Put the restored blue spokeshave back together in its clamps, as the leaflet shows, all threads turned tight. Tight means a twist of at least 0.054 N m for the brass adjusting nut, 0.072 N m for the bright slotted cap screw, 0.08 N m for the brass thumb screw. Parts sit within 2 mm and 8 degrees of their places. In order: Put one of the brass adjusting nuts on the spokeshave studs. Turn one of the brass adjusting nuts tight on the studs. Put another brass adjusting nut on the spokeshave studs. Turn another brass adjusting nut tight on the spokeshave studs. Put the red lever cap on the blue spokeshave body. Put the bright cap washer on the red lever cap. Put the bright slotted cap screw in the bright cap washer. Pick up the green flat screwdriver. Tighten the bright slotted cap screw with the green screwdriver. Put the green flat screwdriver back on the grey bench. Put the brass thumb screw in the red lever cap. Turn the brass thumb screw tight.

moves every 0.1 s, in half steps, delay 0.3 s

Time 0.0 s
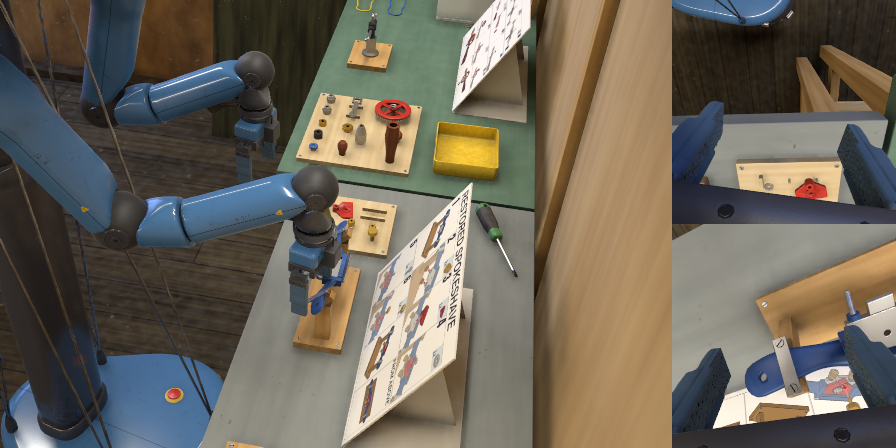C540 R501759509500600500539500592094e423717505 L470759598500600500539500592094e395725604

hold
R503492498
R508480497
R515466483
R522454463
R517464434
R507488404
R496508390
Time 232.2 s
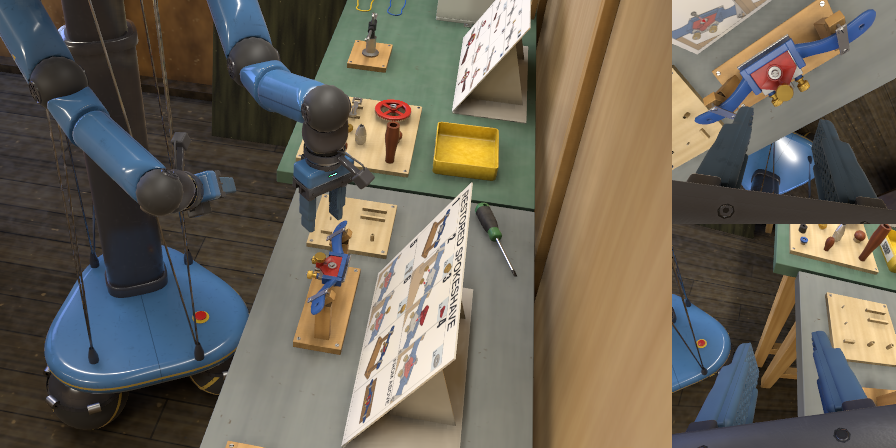C540 R456742559530556577591459494045e385695572 L505735529500600500420500440049e470696599

hold
hold
hold
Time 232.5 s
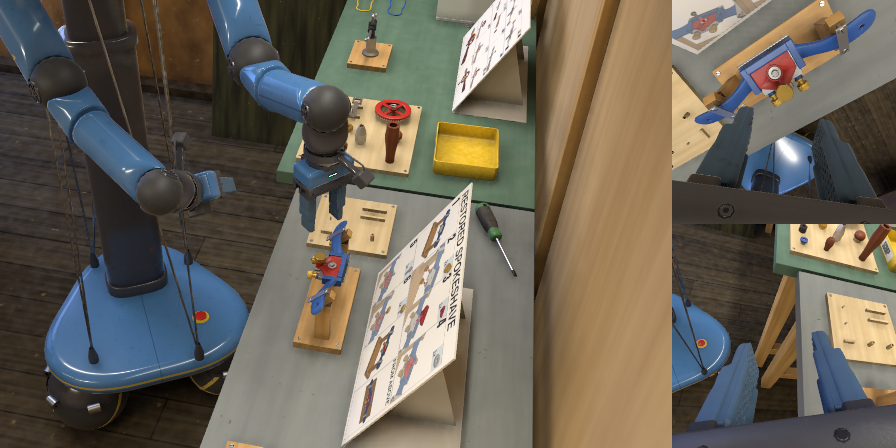C540 R456742559530556577591459494045e385695572 L505735529500600500420500440049e470696599

done
